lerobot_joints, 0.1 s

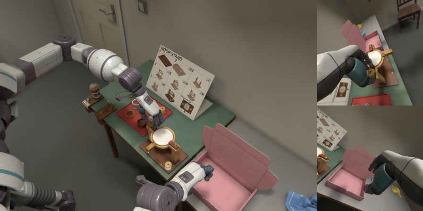R joints 69 78 -49 126 52 -48 34, 667 -324 324, 34 3 -94, 88 34 33, 56, tips 21 20 153, 30 96 155, 6 96 154. L joints 87 53 -77 115 71 -55 10, 641 97 185, -1 0 -100, -60 80 1, 32, tips 21 -31 153, 34 -84 154, 9 -84 154. Torso joints 509. Base. Camera 430 -628 1164, 22 62 -75, 93 -36 -3
{"right_j1.pos": 68.8, "right_j2.pos": 78.0, "right_j3.pos": -48.8, "right_j4.pos": 125.9, "right_j5.pos": 51.7, "right_j6.pos": -48.0, "right_j7.pos": 34.3, "right_grip.pos": 47, "right_thumb_x.pos": 21.5, "right_thumb_y.pos": 20.0, "right_thumb_z.pos": 153.4, "right_index_x.pos": 29.6, "right_index_y.pos": 96.0, "right_index_z.pos": 154.8, "right_middle_x.pos": 5.9, "right_middle_y.pos": 96.2, "right_middle_z.pos": 154.5, "left_j1.pos": 87.4, "left_j2.pos": 52.7, "left_j3.pos": -77.5, "left_j4.pos": 115.1, "left_j5.pos": 71.1, "left_j6.pos": -54.9, "left_j7.pos": 9.7, "left_grip.pos": 27, "left_thumb_x.pos": 21.1, "left_thumb_y.pos": -31.5, "left_thumb_z.pos": 153.0, "left_index_x.pos": 34.1, "left_index_y.pos": -84.2, "left_index_z.pos": 154.3, "left_middle_x.pos": 9.2, "left_middle_y.pos": -84.5, "left_middle_z.pos": 154.4, "t1.pos": 508.7, "forward.pos": 0.0, "left.pos": 0.0, "turn_left.pos": 0.0}

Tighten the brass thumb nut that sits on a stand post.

{"right_j1.pos": 69.0, "right_j2.pos": 78.1, "right_j3.pos": -48.7, "right_j4.pos": 126.0, "right_j5.pos": 51.9, "right_j6.pos": -48.1, "right_j7.pos": 34.2, "right_grip.pos": 47, "right_thumb_x.pos": 21.5, "right_thumb_y.pos": 20.2, "right_thumb_z.pos": 153.4, "right_index_x.pos": 29.6, "right_index_y.pos": 96.2, "right_index_z.pos": 154.8, "right_middle_x.pos": 5.9, "right_middle_y.pos": 95.7, "right_middle_z.pos": 154.5, "left_j1.pos": 80.9, "left_j2.pos": 51.0, "left_j3.pos": -70.8, "left_j4.pos": 120.4, "left_j5.pos": 52.5, "left_j6.pos": -65.3, "left_j7.pos": 36.6, "left_grip.pos": 27, "left_thumb_x.pos": 20.9, "left_thumb_y.pos": -31.7, "left_thumb_z.pos": 153.0, "left_index_x.pos": 34.2, "left_index_y.pos": -84.6, "left_index_z.pos": 154.2, "left_middle_x.pos": 9.2, "left_middle_y.pos": -84.6, "left_middle_z.pos": 154.4, "t1.pos": 507.5, "forward.pos": 0.0, "left.pos": 0.0, "turn_left.pos": 0.0}
